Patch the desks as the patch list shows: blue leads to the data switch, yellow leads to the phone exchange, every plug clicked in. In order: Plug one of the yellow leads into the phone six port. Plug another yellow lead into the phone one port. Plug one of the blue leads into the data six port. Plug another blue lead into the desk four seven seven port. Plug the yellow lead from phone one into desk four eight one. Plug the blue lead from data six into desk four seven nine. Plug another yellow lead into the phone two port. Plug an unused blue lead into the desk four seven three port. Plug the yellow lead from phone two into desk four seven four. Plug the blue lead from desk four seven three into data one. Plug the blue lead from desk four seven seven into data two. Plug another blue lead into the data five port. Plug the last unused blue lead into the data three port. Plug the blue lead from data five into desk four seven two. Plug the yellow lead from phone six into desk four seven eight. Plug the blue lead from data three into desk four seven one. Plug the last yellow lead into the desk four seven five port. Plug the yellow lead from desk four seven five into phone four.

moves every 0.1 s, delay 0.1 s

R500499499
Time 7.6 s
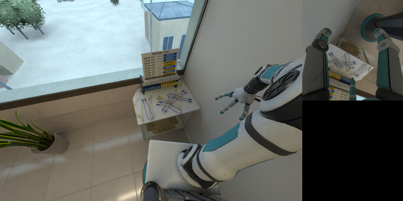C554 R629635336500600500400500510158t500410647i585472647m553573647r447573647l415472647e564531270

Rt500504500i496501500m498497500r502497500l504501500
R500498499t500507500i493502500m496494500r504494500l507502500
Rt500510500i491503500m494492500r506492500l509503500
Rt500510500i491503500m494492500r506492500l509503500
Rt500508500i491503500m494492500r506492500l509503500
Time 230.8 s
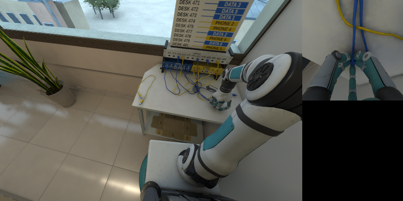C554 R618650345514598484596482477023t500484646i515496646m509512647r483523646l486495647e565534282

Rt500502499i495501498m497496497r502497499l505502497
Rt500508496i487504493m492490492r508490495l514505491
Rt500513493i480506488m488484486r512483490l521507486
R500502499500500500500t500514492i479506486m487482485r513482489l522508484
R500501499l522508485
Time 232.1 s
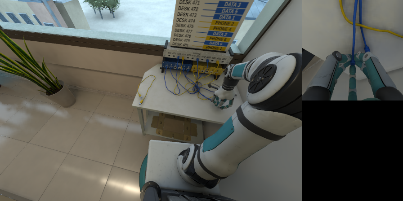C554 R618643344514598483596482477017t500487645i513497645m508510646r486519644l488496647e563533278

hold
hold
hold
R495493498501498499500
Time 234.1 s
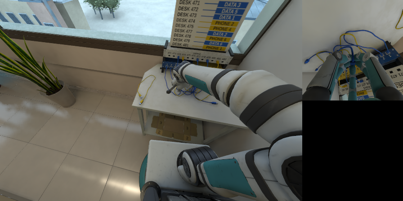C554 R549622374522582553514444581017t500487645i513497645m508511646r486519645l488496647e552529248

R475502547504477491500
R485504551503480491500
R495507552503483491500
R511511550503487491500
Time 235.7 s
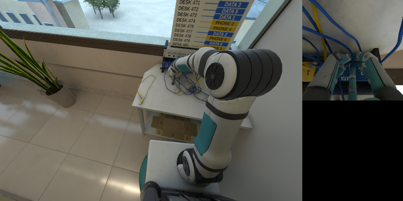C554 R550637420515574566456445571017t500487645i513497646m508511647r486519645l488496647e548536293

hold
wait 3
R504497504499500500500
R506495508
R505496509
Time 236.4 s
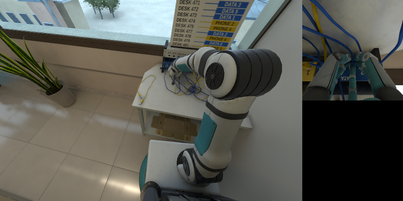C554 R551636421515574566456446571017t500487645i513497646m508511647r486519645l488496647e548537293

R503498508
R503499508
R503499508
R503499507502500500500
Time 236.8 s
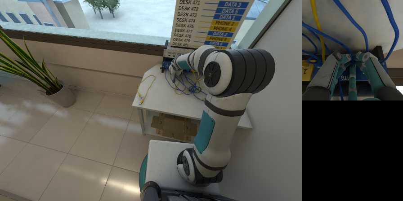C554 R552636425515574565456446571017t500487645i513497646m508511647r486519645l488496647e548538297

R502499506503500500500t500510495i483504490m489485489r508488493l518506488
R502498505504500499500t500511493i481505488m487484487r509487492l520507486
R502498505505500499500t500513492i479507487m486482486r510485491l522508485
R502497505t500514491i478507485m485482485r511485490l523509484
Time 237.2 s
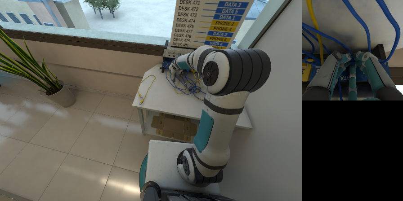C554 R553636427515572568455444570017t500486646i513495646m509509646r487519645l489495647e548539298

hold
hold
R501494504502500500500t500514492i479507487m486484486r510486491l521509485
R501490503503500500500t500512494i482507489m487486488r508488493l519508487
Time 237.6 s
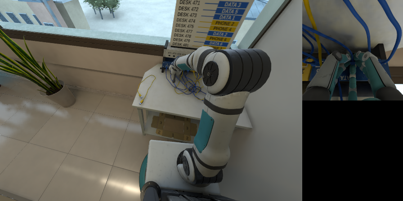C554 R553636428515570569455443568016t500486645i513495646m509509646r487518645l489495647e548539297

R501488502t500511494i483506490m488487489r507489493l518507488
R501487502t500510495i484506491m489488490r507490494l517507489
R502491504i485505491r502497498l516506489
R503493507t500508496i486505492m490488491l516506490
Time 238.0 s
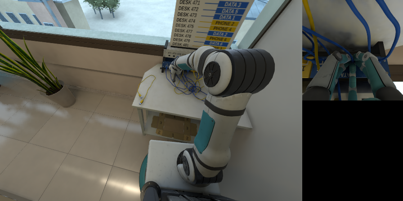C554 R553633427515569570455442568010t500487645i513496646m509510647r493510640l488495647e548538296

R503494510
R504495513i487505493r499501501l515506490
R504495513
R504494512t500507497i488504494m491490493r498502502l513506492
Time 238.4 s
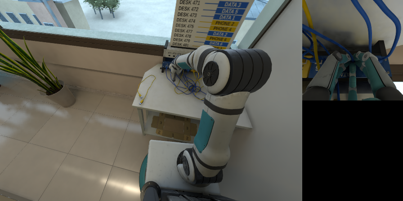C554 R553633429516570570455442568010t500486646i513495646m509509647r492510640l489495647e549539298

R504494512t500505497i490504495m492493494r497504502l511505493
Rt500504498i492504496m493494495r497504502l509505495
R504495512t500505498
hold
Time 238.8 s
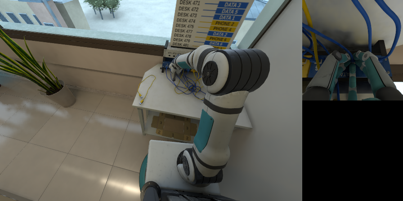C554 R553633430516570570455442568013t500485646i514494646m510509647r491513642l489494647e549539299

R503496510
R502499505t500503498i495503497m495498496r498503502l504504496
R500501500t500498500i501501500m499504499r497504504l496502499
R500501499t500494501i506499501m502508500l491500499
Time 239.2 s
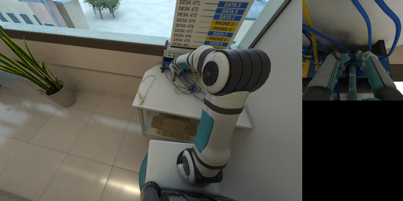C554 R553633429516569571455441567015t500485645i514495646m510510646r489514644l487494647e548538297

R500499498t500493501i507499501m503508500r498503503l491499499
R499495492501499500500t500494501i507499501r498503503l492499500
R497488484t500498500r498504502l494499500
R495476472502500501500i503499500r498503501
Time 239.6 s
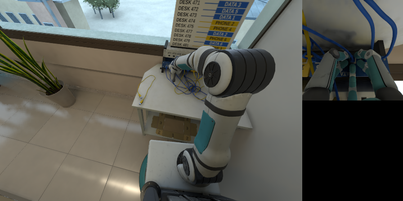C554 R552632426515568571454441567027t500478647i520494646m512517646r488517647l479493646e548538295

R493467463502502503500t500499500i502499500m502502500r498504501l496499500
R494461457502505504500t500495500i504498500m503504500r496506500l493498500
R498459455502507505500l494498501
R512466454501512507500r498501499l498499500
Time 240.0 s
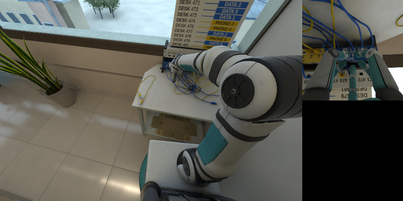C554 R549616409516566573462436567037t500474647i524492646m515521646r484523647l473491646e549530272

R528477454500516508500l502500500
R542487458498520508500
R549493461496522509500r501499500
R552497463495524510500
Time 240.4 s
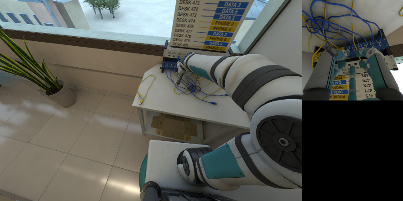C554 R562609393525569568485434573038t500473646i525491646m515522646r483522647l474491646e551529257

R552498463496526510500
R552497463496527510500
R553497463496527510500
R553497463497528511500
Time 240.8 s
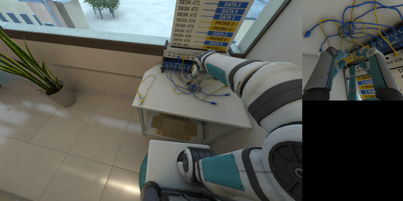C554 R584608376536577552523439576038t500473646i525491647m515522646r484522647l474491646e550529248

R553498463497529511500
R553501464496528511500
R550509466494527511500
R537529476490524512500
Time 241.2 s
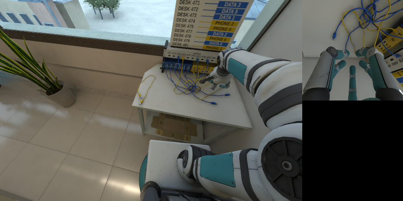C554 R608610359539587530564451559038t500473646i525491646m515522646r484522647l474491646e547529249

R522548487486519513500
R511555496485513513500
R505549500487509511500
R502535500491506507500
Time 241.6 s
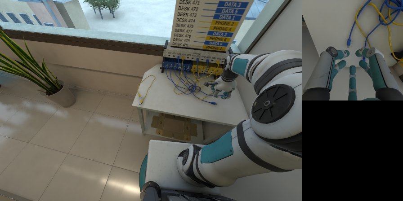C554 R614628354527596506582473551038t500473646i525491646m515522646r484522647l474491646e554529263

R501522499494504504500
R500510499
R500504499
R500500499500500500500
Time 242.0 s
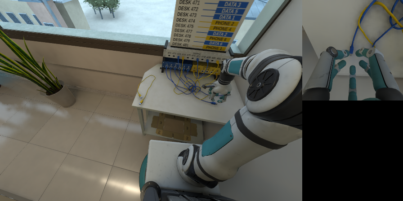C554 R614637354522597498585482549038t500473646i525491646m515522646r484522647l474491646e559531274

hold
hold
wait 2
R502494498501500500500
R505487496503500499500
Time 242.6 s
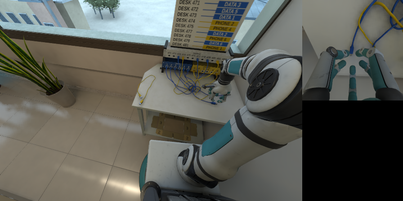C554 R614637354522597497585482549038t500473646i525491646m515522646r484522647l474491646e559531274

R514480491504501498500
R524476488504500498500
R536476494503497498500
R544478505503494498500
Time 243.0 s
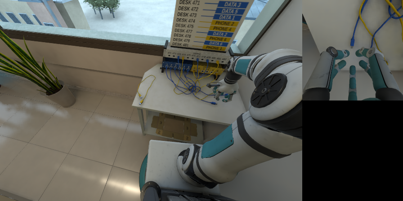C554 R620630352524597502585478547038t500473646i525491646m515522646r484522647l474491646e557530269

R544485523501490498500
R539493537500486498500
R536503543499485498500
R533511540498485498500
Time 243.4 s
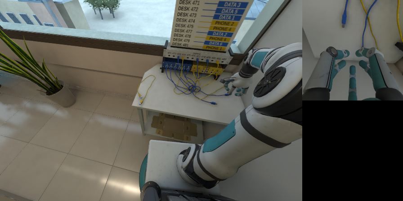C554 R639623363526596508575475561038t500473646i525491646m515522646r484522647l474491646e568534281

R522523528497487500500
R511531515496490502500
R504526505496494502500
R501516501497497502500
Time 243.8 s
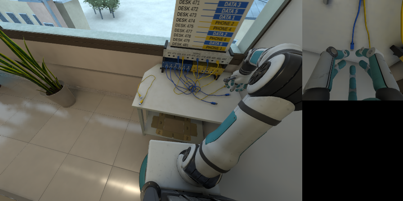C554 R648634373523597507564480574038t500473646i525491646m515522646r484522647l474491646e576540292

R499507499
R499503499500499500500
hold
hold
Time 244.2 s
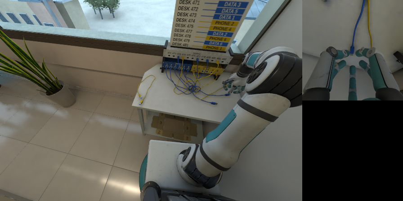C554 R648637373521598505563482576038t500473646i525491646m515522646r484522647l474491646e577541293

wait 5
R499500499
hold
R499499499
hold
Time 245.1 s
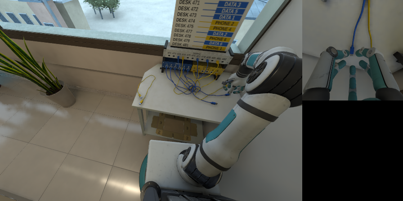C554 R647637373522597506563482576038t500473646i525491646m515522646r484522647l474491646e577541293

hold
R500509499500503500500
R500518499500506500500
R499523499500506500500
R499520499500505500500
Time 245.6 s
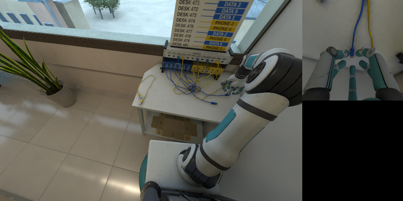C554 R647641373522598504566482573038t500473646i525491646m515522646r484522647l474491646e578542294

R500516498
R500512499
R500508499
R500505499
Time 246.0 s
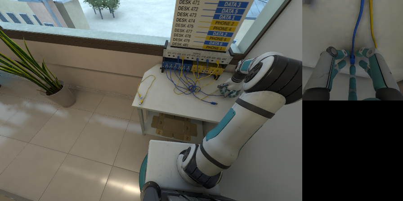C554 R647649373522598503569482570038t500473646i525491646m515522646r484522647l474491646e579544297

R500505499
Rt500502501i498501500m499498500r502497500l502501500
Rt500503501i496501500m498496500r503496500l504501500
Rt500503501r500499500
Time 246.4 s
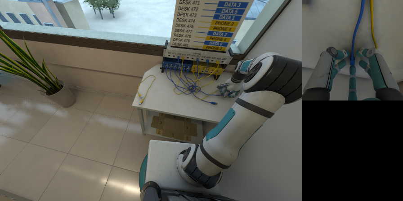C554 R648649373522597504569482570035t500476646i524492646m515521646r484522647l475492646e580544297

Rt500503500i497501500m497496500l504501500
Rt500503500i496501500m497496500l504502500
Rt500503501i497501501l504502500
Rt500503501i497501501m497496500l504502500
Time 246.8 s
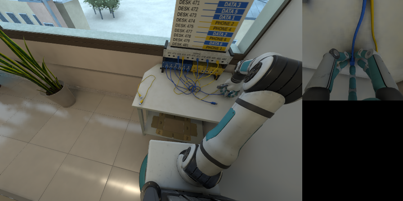C554 R648650373522597504569481570028t500481646i519494646m512516647r484522647l480493646e580544297

Rt500503501i496501500m497496500l504501500
Rt500499501i496501500m497496500l504501500
Ri496501500m497496500l504501500
Ri496502500m497496500l504501500
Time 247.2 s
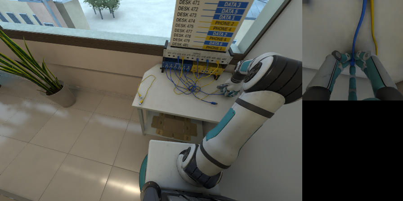C554 R648649373522597504569482570023t500484646i516495646m509513647r484522647l484495646e580544297

Ri500501500m497496500
Rt500503499i495502497m497495497r504495498l505502497
Rt500509496i487504492m492489491r509488494l513505492
Rt500515492i479506486m487483485r514481488l521507486
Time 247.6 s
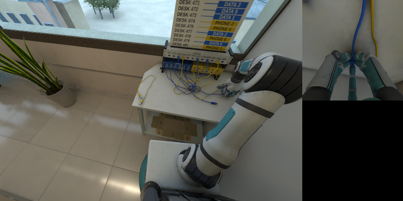C554 R648649373522597504569481570021t500484646i514496647m508510648r484522647l486495647e580544297

Rt500515491i478507485m486482484r515481487l521508485
R499503498i479506486r513483489
R499501498
R499499499
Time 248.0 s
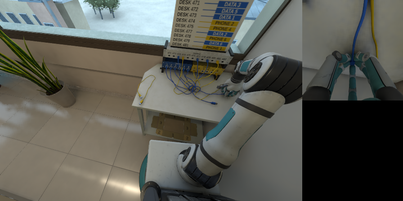C554 R648649373523597504569481570017t500486645i512496646m507509646r486519645l488495646e579544297

R499496499l520507486
R499491498
R500486498t500509495i486504491m490487490r509489493l514505491
R500484499
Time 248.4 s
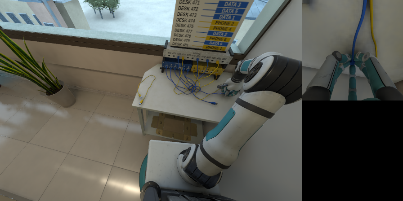C554 R647648373522597503569482570017t500486645i512497645m507509646r486519645l488495646e579544296

R500483500
R500487500
R500493499
hold
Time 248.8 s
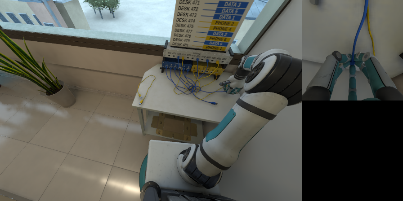C554 R647642373522597504569482570017t500486645i512497645m507510646r486519645l487495646e578542295

hold
hold
R497492499501500499500
R494482498502499498500
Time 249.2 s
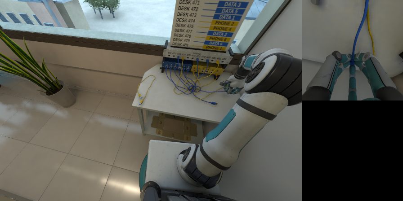C554 R647641373522597503569482570017t500486645i512497645m507510646r486519645l487495646e577542294

R487469497504497496500
R479461497505494495500
R470457499506492494500
R464458500506490494500
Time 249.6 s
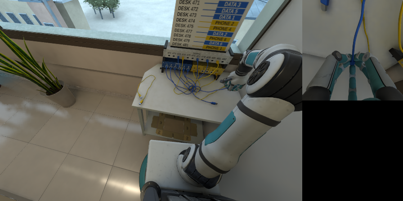C554 R641628372528595511563473573017t500486645i512497645m507510646r486519645l487495646e568535283

R460461500506488494500
R458464501506487493500
R455469502506487493500
R452474504505486494500i484504491r509488493l516506490
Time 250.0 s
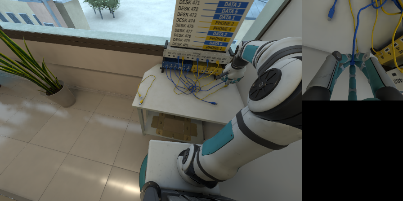C554 R626613374534591523548462579017t500486645i512497645m507510646r486519645l487495646e558530272

R449480505504484495500i485504491l514505491
R448485506504483495500l516506490
R448488507504482496500t500511494i482505489m488485488r511486492l518506489
R448490508504482496500t500513493i480506488m487483486r512484490l520507487
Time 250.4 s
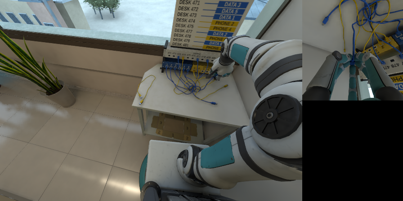C554 R601603377535585539522452585017t500486645i512497645m507510646r486519645l487495646e550529256

R447494510503482496500t500513492i479506486m487482485r513483489l521507486
R448498513502482496500
R449502517502483496500t500513492m486482485
R450505519502483497500
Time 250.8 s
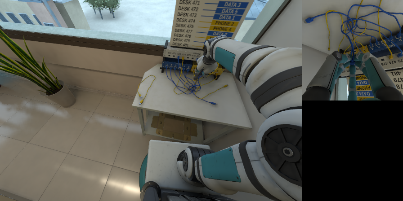C554 R581601382529582550499448586016t500487645i512497645m507509646r486519646l488495646e550529252

R450506519501483497500t500512493i481505488m488483487r511485490l519507488
R451505520501483497500t500513492i480506486m486482485r513483488l521507486
R454503526502485497500
R459501533503487497500t500512493i481505488m488483486r511485490l519507487
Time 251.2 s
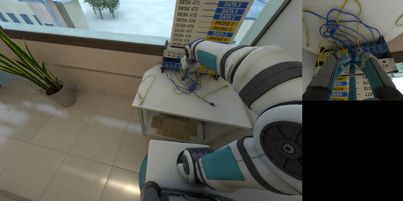C554 R559603390521579557475448581016t500487645i512497645m507510646r486519646l487496646e551529256

R467500541503489498500t500510494i484504490m489485488r510486491l517506489
R475500545503491498500t500509495i486504492m490487490r509488493l515505491
R485507546502494498500
R494515542501497498500t500510494i483505490m489485488r510486491l517506489
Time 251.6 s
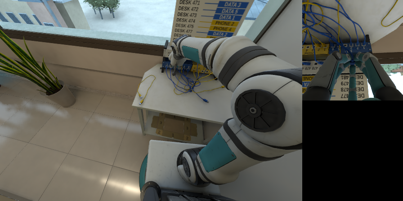C554 R544604408514576563460446574017t500486645i512497646m507510646r486519646l487496646e549530271

R500515530t500512493i481505488m487483487r511485490l519507487
R503511517t500514492i479506486m486482485r513483488l521507485
R503504506501499500500
R502501502
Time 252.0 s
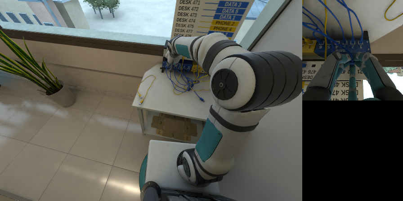C554 R542610421514576564456447573016t500486645i512497646m507510646r486519646l487496646e547533284

R501500500500500500500
hold
hold
hold
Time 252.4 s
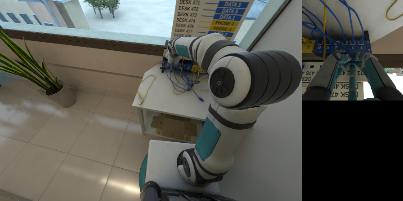C554 R543611422514576564456447572016t500487645i512497646m507510646r486519646l488496646e547534286

hold
hold
hold
R502499499
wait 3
R503497502502500500500
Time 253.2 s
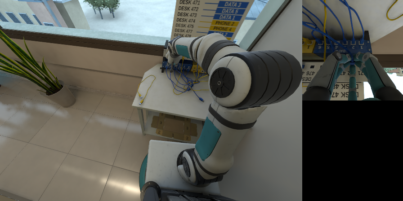C554 R543611422514576564456447572016t500487645i512497646m507510646r486519646l488496646e547534286

R505496506504500499500
R505497508
R504499508
R503499508t500509495i485504491m490487490r509488493l515505491
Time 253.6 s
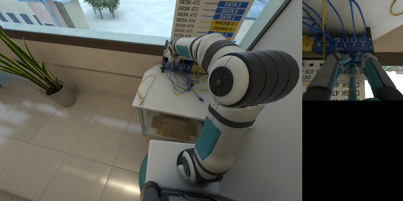C554 R545610426515574566455445571016t500487645i512497646m507510646r486519646l488496646e547534287

R502498507
R502498506502500500500
R503499505504500500500t500510494i484504490m489486489r509487492l516506490
R503499505505500499500t500512493i482506489m488484487r510486491l518507488
